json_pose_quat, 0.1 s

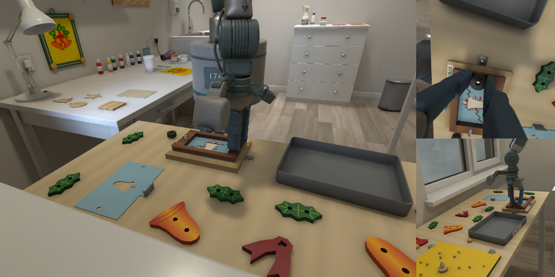R 603 132 45, 0 -1 -100, 97 -24 0, 29. Base. Camera 1124 212 340, -85 -24 -47, -26 97 -3
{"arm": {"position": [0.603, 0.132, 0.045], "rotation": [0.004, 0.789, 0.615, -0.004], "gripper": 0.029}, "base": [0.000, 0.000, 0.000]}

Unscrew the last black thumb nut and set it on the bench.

{"arm": {"position": [0.603, 0.139, 0.045], "rotation": [0.000, 0.610, 0.793, 0.001], "gripper": 0.024}}
